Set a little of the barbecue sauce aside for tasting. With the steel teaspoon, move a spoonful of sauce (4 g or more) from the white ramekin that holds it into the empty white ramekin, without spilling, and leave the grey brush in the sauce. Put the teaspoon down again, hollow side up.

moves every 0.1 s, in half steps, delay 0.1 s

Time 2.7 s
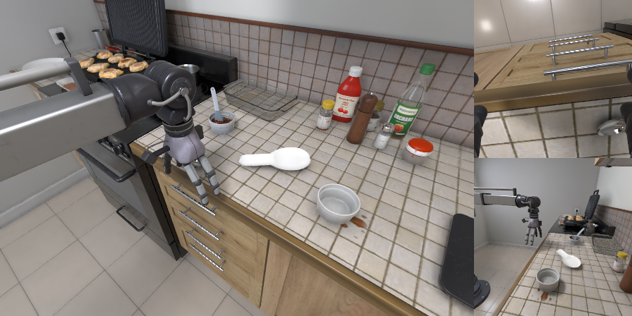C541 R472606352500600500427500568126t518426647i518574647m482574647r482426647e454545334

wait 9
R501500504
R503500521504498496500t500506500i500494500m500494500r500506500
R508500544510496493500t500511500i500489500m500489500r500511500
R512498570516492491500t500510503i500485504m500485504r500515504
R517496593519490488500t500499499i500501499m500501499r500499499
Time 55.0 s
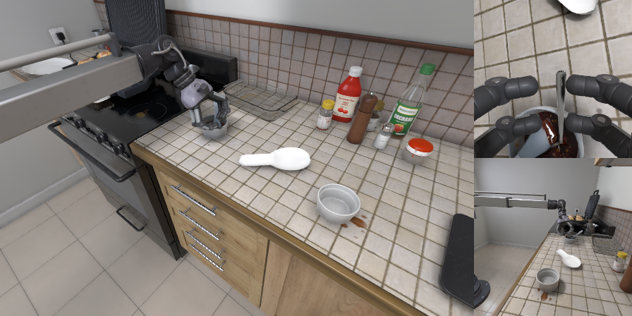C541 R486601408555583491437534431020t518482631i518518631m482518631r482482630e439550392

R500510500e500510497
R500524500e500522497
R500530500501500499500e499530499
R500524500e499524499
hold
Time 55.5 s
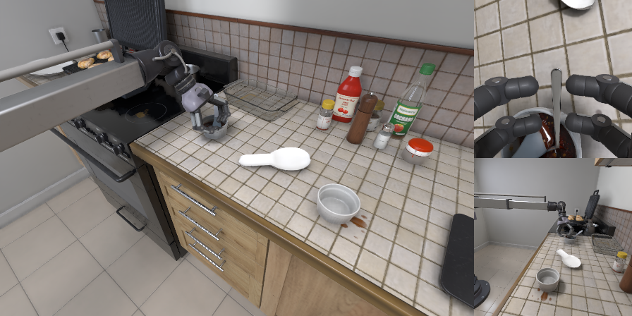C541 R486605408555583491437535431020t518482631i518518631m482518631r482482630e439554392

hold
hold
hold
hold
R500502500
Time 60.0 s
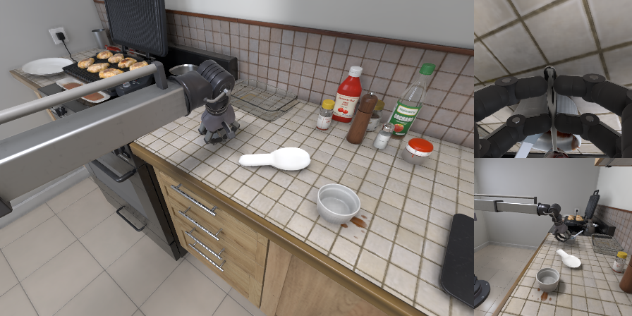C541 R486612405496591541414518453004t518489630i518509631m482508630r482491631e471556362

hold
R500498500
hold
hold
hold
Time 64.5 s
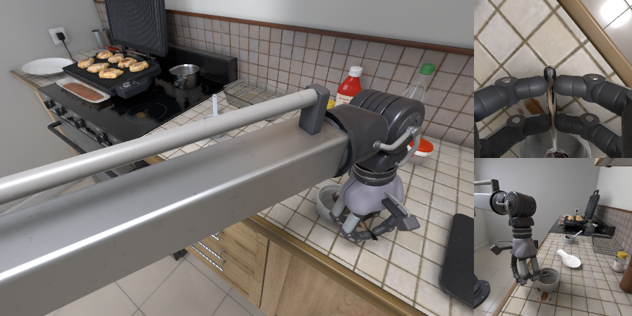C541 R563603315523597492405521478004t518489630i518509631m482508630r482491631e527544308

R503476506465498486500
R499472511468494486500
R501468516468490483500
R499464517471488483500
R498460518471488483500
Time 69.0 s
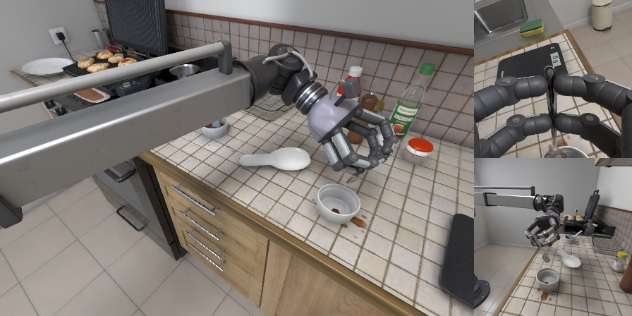C541 R563570326567543439427523436004t518489630i518509631m482508630r482491631e503544348

R445504556503496500500
R433508566504494502500
R426510573504496502500
R424512574506496503500
R429516573508496503500
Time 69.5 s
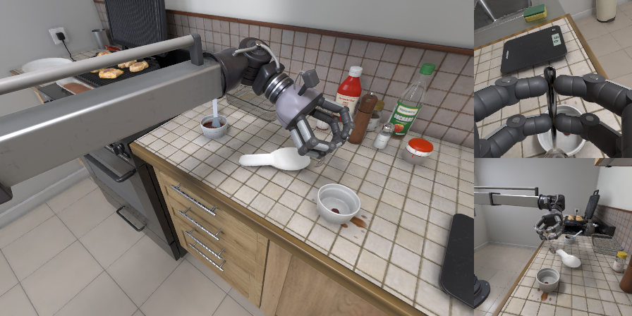C541 R548572341568546443429524434004t518489630i518509631m482508630r482491631e488544359

R427518572510496505500
R426520570510498505500
R427520572510498505500
R429522570510498508500
R427524572512498510500
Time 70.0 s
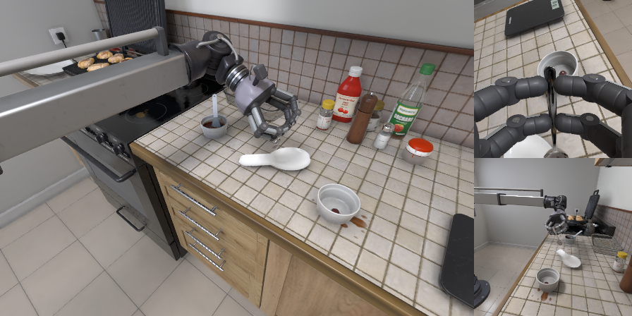C541 R528577361568553449430527434004t518489630i518509631m482508630r482491631e470544374

R427526572514500509500
R430526569514500509500
R427528572514500512500
R429528570515500513500
R427530572516500515500
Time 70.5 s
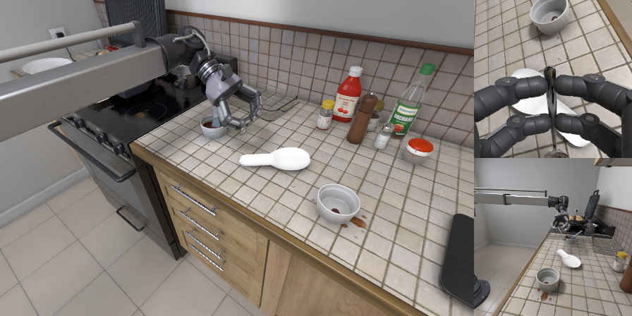C541 R506585383562566457427528437004t518489630i518509631m482508630r482491631e452544390

R430532569516500515500
R432534568519500518500
R436536564520502522500
R447532551518502519500
R462524538513502515500
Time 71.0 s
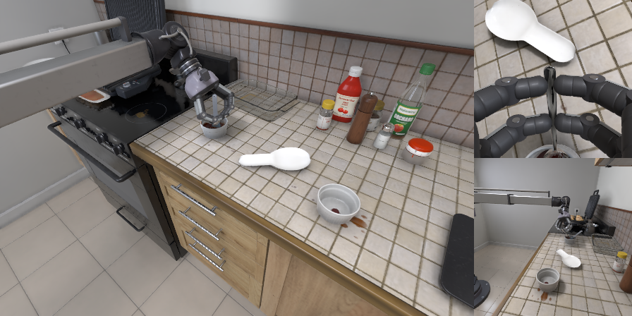C541 R489593400552580468423527442004t518489630i518509631m482508630r482491631e444544399

R481514520508500509500
hold
hold
hold
hold
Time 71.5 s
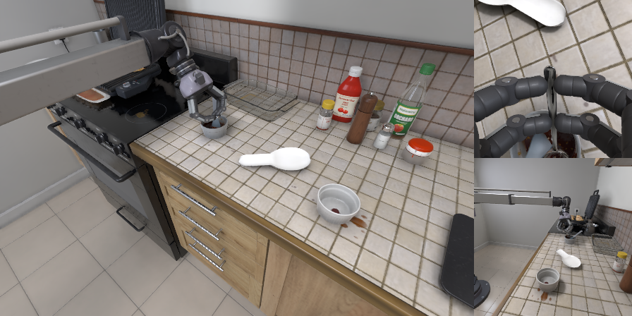C541 R484596406546585473421525444004t518489630i518509631m482508630r482491631e442544401

hold
Rm500497499r500507495
R501500499
hold
hold
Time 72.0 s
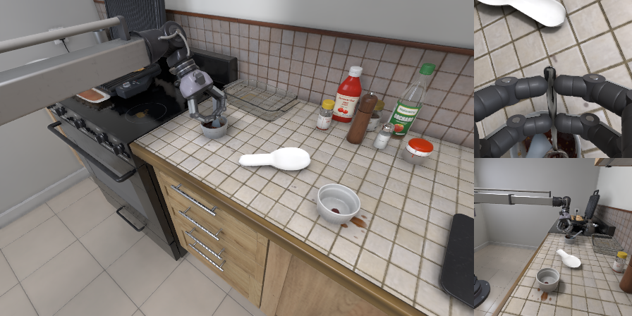C541 R484596406546585473421525444004t518489630i518509631m482508631r482491630e443544401

hold
hold
hold
hold
hold
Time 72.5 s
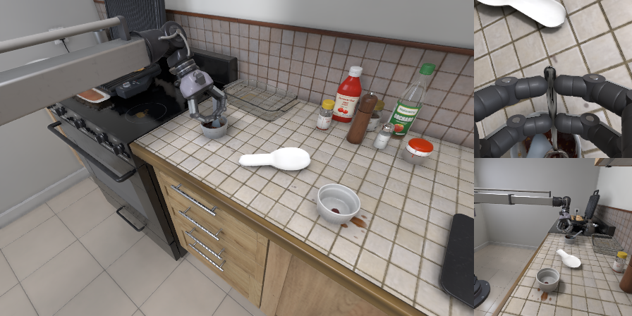C541 R484596406546585473421525444004t518489630i518509631m482509631r482491630e443544401

R500510500e501510501
R500526500e501526501
R500542500e503538500
R500544500e501544501
R500536500e501536501
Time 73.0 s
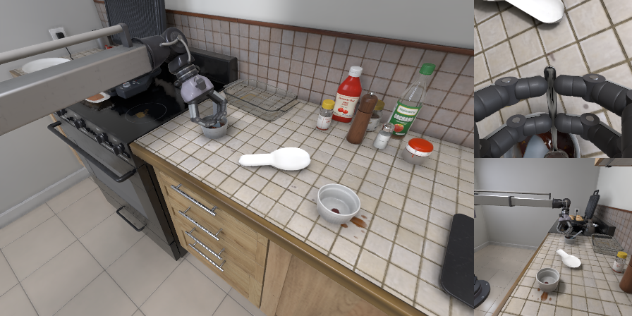C541 R484603406546585473421525444004t518489630i518509631m482509631r482491630e443552401

R500520500e501520501
hold
Rt500502500
Rm500496499
hold
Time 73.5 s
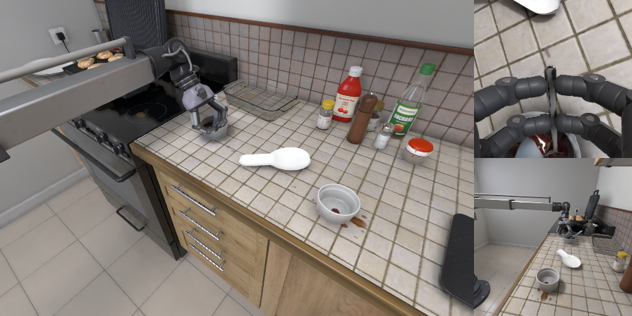C541 R484606406546585473421525444004t518489630i518509631m482509631r482491630e443554401

hold
hold
hold
R500500497501500499500
R503496492515492489500
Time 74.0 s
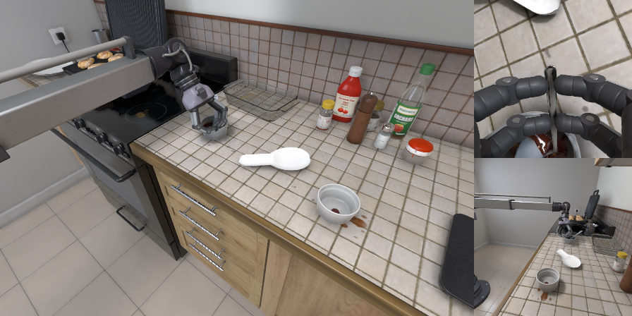C541 R484606406546585473421525444003t518489631i518509631m482509631r482491630e443554401

R508492485531484480500
R508490479540484482500
R508492482546490491500
R506504486544498506500
R503516489540502520500
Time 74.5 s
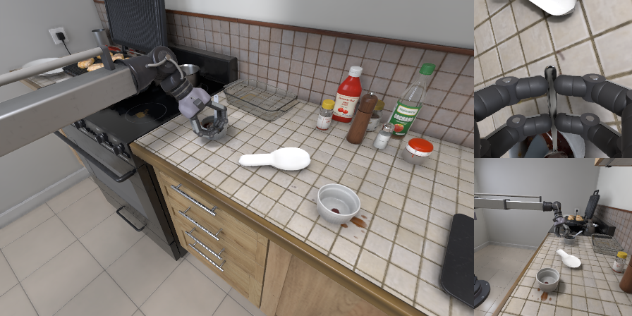C541 R486605403557582502431549447003t518489631i518509631m482509631r482491630e437554381

R503524494535504533500
R502524496531504540500
R500520497524502544500
R499516499519500548500
R499510501513496547500
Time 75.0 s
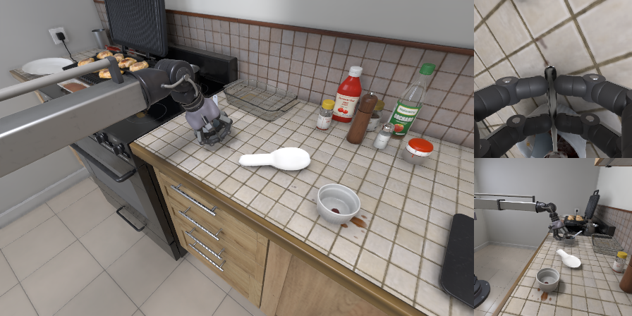C541 R486610401531591528415540465003t518489631i518509631m482509631r482491630e451554365

R500504503508494544500
R497502503506496530500
R500500500
R497500500500500503500
R500500500
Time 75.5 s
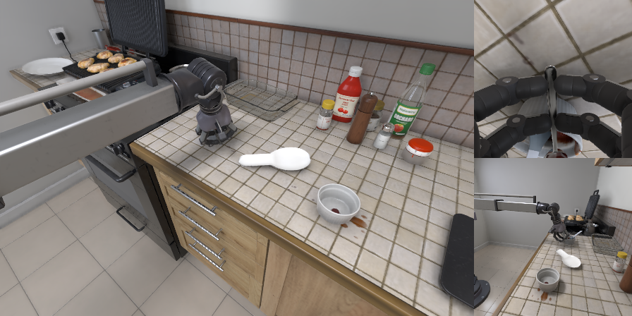C541 R485612402502594535408515465003t518489631i518509631m482509631r482491630e467554362

hold
hold
R500494500
R500482500e497482500
R500466500e499468499
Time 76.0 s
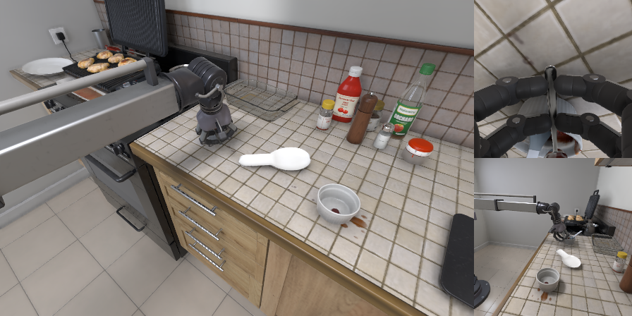C541 R485611402501594535408514465003t518489631i518509631m482509631r482491630e467554362

R500456500e499458499
R500458500e500458500
R500472500i500494496m500496498r500506496e497472500
hold
hold
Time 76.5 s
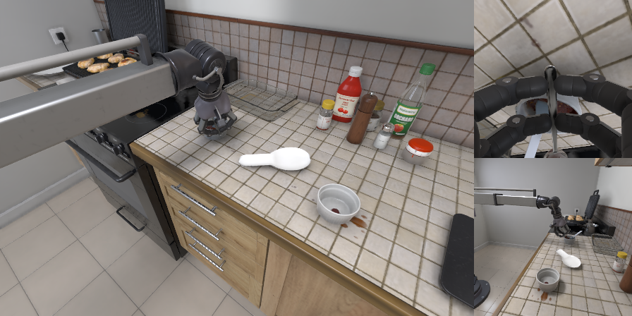C541 R485602402501594535408515465003t518489631i518509631m482509631r482491630e467544362

hold
hold
hold
hold
hold
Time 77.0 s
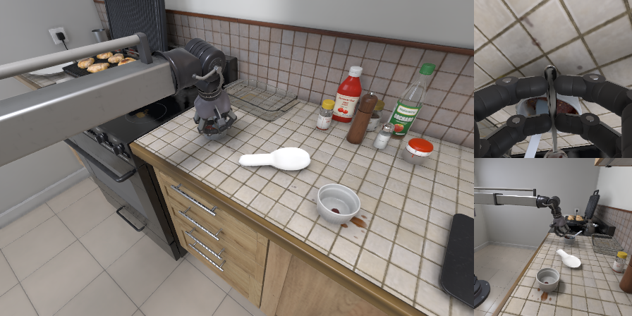C541 R485602402501594535408515465003t518489631i518509631m482509631r482491630e467544362

hold
R501506499488498490500
R503512500475496479500
R503512503470494476500
R504506502470494476500
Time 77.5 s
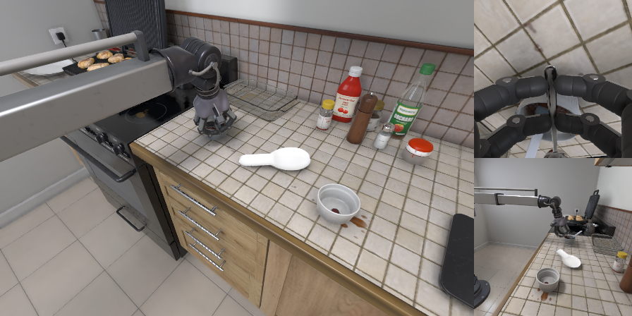C541 R485603402508596527409518462003t518489631i518509631m482509631r482491630e464544367

R501500504471494475500
R500496506471494475500
R498490507473494476500
R500486508473492476500
R498480510473490476500
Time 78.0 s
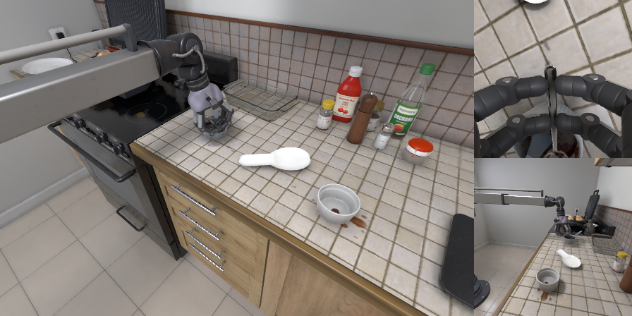C541 R486602402532595499418527449003t518489631i518509631m482509631r482491630e451544384

R497476511471490475500
R497472514473490473500
R495470513476492476500
R497480508484496485500
R498490504
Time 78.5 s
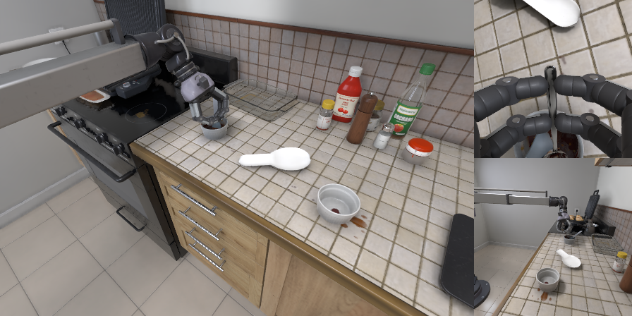C541 R486596405551584482429530436003t518489631i518509631m482509631r482491630e441544395

hold
hold
hold
hold
hold
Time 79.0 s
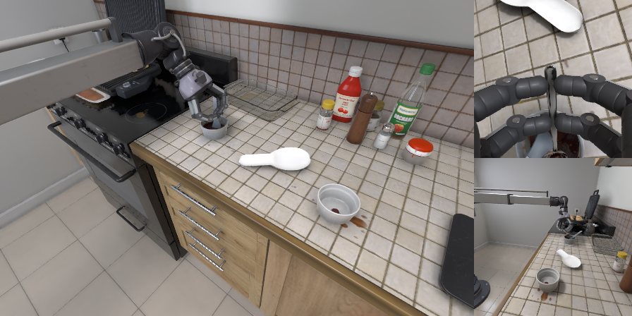C541 R486594405553582480430530435003t518489631i518509631m482509631r482491630e440544396

R500502500
hold
hold
hold
R500504500
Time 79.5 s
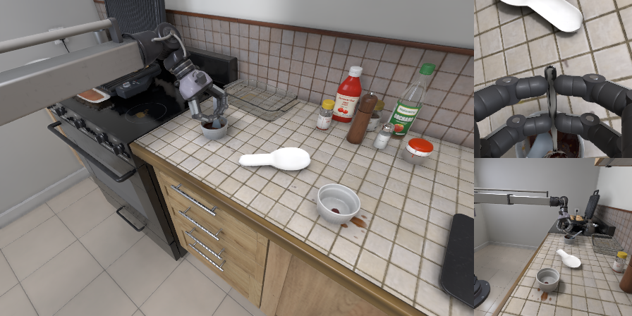C541 R486595405553582480430530435003t518489631i518509631m482509631r482491630e440544396

R500518500e500518497
R500534500e500534497
R500544500e500542497
R500542500e499542499
R500530500e499530499
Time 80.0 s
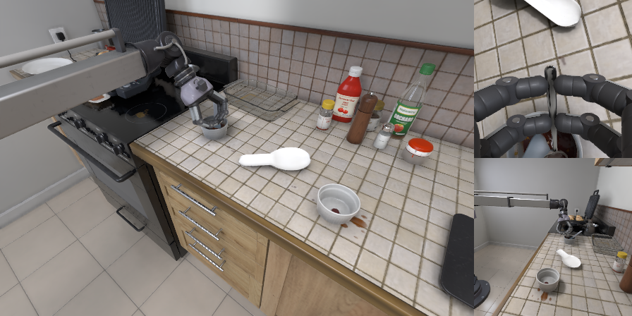C541 R486601405553582480430529435003t518489631i518509631m482509631r482491630e440550396

hold
R500502500
Rt500502498r500505497
hold
hold
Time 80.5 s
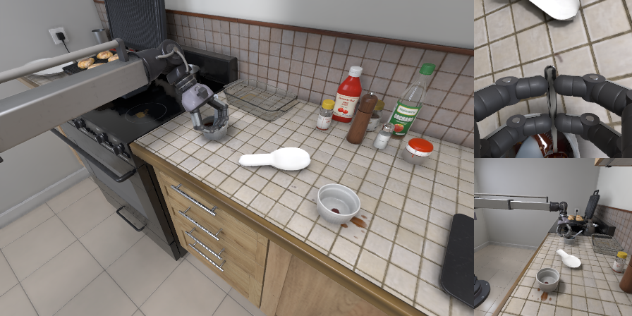C541 R486605405553582480430530435003t518489631i518509631m482509631r482491630e440554396

R500506500497502506500
R499508501495506510500
R500508503495508510500
R499506501495506507500
R500504500497504506500
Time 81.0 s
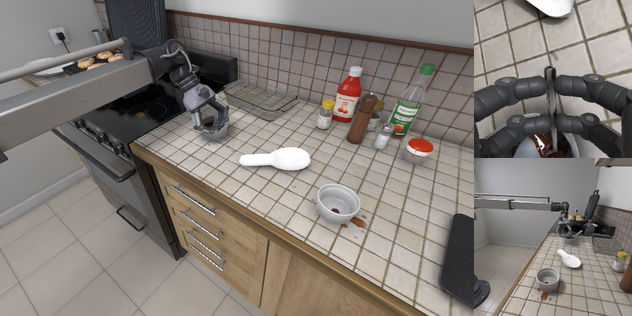C541 R485606405548584476426524437004t518489630i518508631m482508631r482491630e443554399

hold
Ri500497499m500495497r500505498
Ri500499500
hold
hold
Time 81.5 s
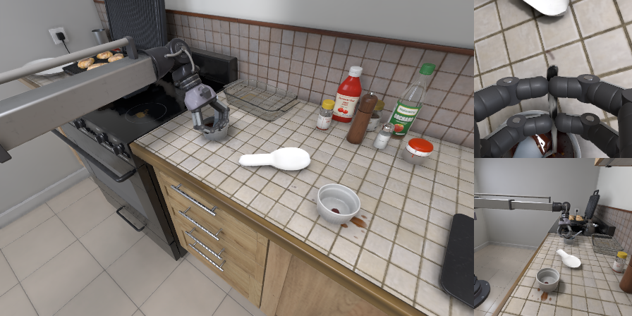C541 R485607405545585474424521438000t518490629i518504628m482509631r482491630e444554400

hold
hold
hold
Ri500501500m500495497r500504498
Rt500498500i500505501m500500498r500499499
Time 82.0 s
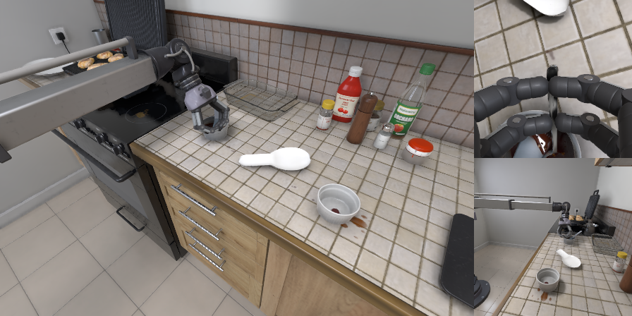C541 R485607405545585474424521438000t518490629i518504628m482509631r482491630e444554400

Rt500495501i500510502m500505499r500494500
Rt500493501i500511502m500508500r500492501
Rt500495501
hold
hold
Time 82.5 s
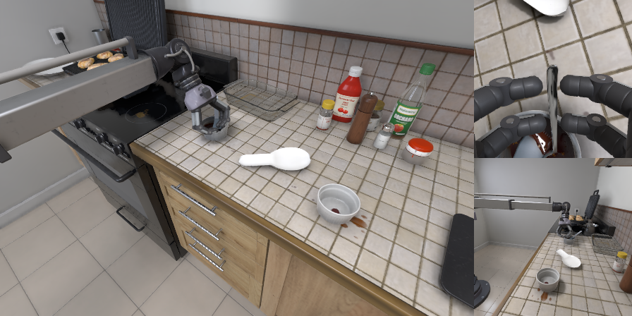C541 R485607405545585474424521438014t518484630i518515630m482515631r482485630e444554400

hold
hold
hold
R500496500508494490500
R499490499518486481500
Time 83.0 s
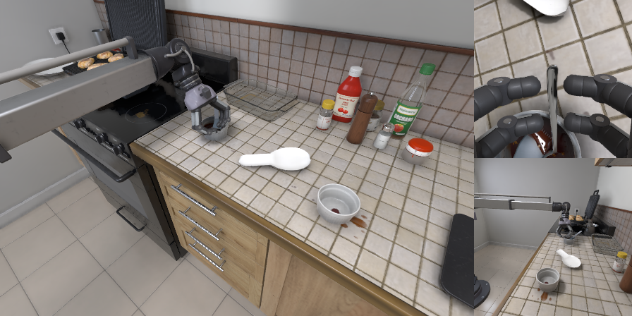C541 R485606405545585474424521438017t518483630i518516631m482517631r482484631e444554400

R497484497521482478500
R497480497521482478500
R500476497521484478500
R500474497519486480500
R499482499512490486500
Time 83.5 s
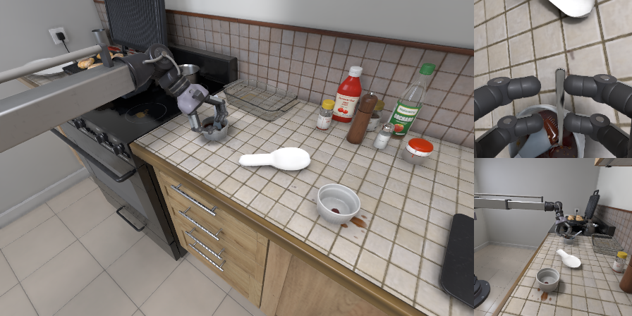C541 R486602406563577497440546434017t518483630i518516631m482517631r482483631e434554386

hold
R501500501
hold
hold
hold
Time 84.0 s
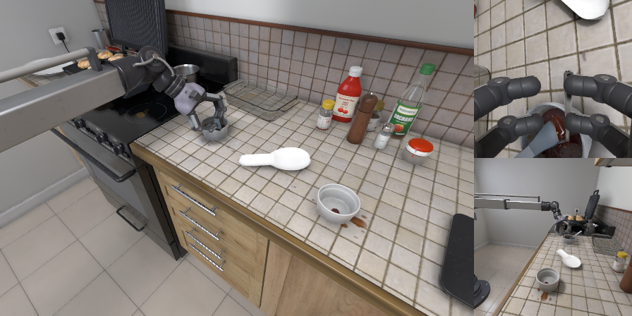C541 R486599406568574504446553434017t518483630i518516631m482517631r482483631e431554382

R500506500
R500518500e500518500
R500532500e500532500
R500538500e500538500
R500530500e500532500
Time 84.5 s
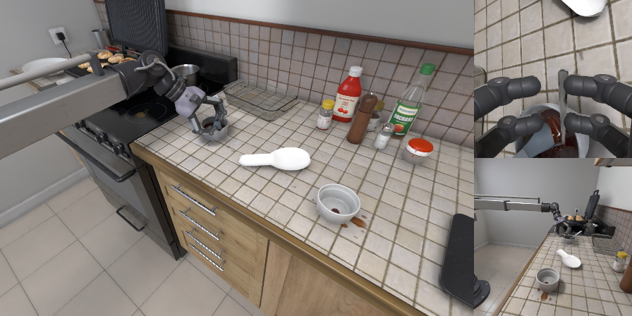C541 R486604406568574504446553434017t518483630i518516631m482517631r482483631e431560382

R500514500e500516500
hold
hold
R500500500
hold
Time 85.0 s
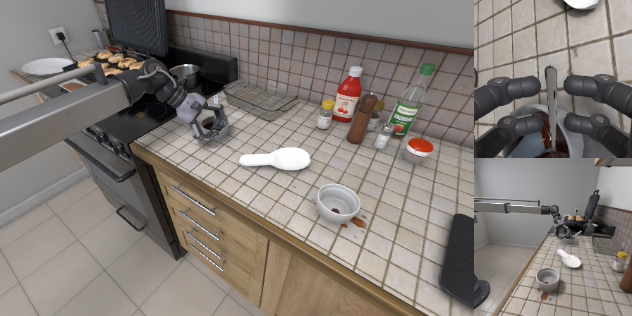C541 R486607406568574504446553434017t518483630i518516631m482517631r482483631e431562382

Rt500503500i500497500m500497500r500503500
Rt500506500i500495500m500495500r500505500
Rm500495500r500505500
Rt500504500i500495500m500495500r500505500
Rt500503500i500495500m500495500r500505500
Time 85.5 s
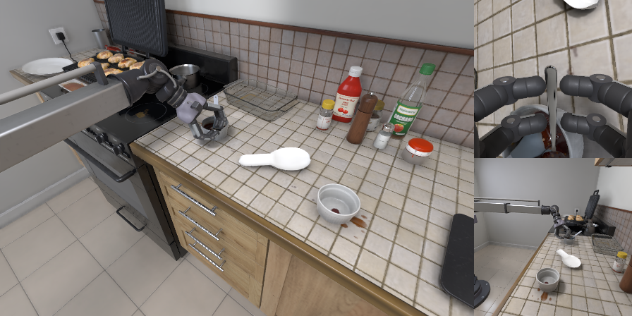C541 R486607406568574504446553434008t518488630i518513631m482513631r482487631e431562382

Rt500503500i500495500m500495500r500505500
Rt500498500i500500499m500494500r500505500
Rt500500499i500498498m500497498r500503498
Rt500502497i500495496m500495496r500506495
Rt500503498r500506496
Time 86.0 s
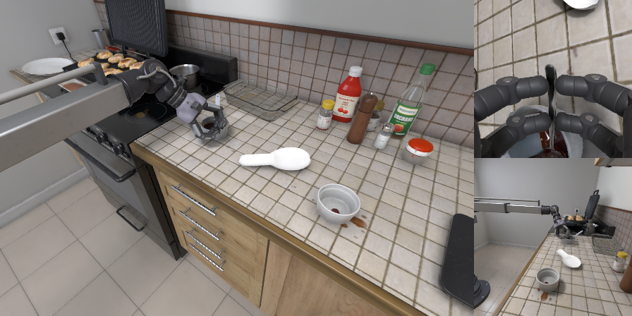C541 R486607406568574504446553434005t518489631i518510630m482508632r482490632e431562382

Ri500495498
Rt500501500i500498500m500498499r500505497
Ri500499500m500499500r500504497
hold
hold
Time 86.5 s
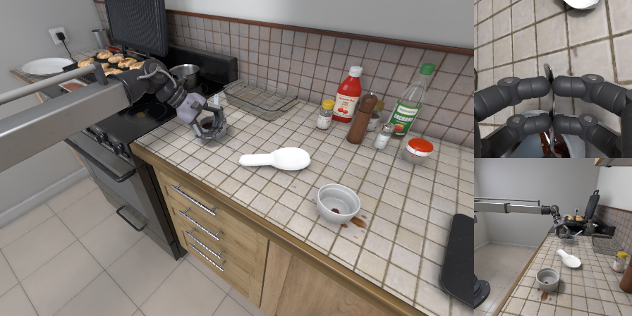C541 R486607406568574504446553434000t518491629i518507629m482507629r482491631e431562382

hold
Rm500499500
hold
hold
Rt500499500r500503498
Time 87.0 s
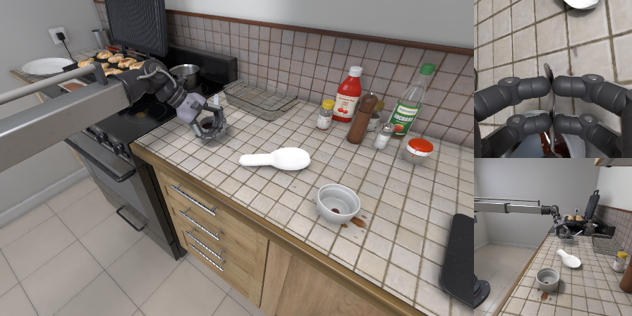C541 R486607406568574504446553434000t518491629i518507629m482507629r482491631e431562382

Rt500499500i500499500m500499500r500501499
Ri500501500m500501500r500499500
Rt500499500i500502500m500502500r500498500
Rt500498500i500503500m500503500r500498500
Rt500497500i500504500m500503500r500497500
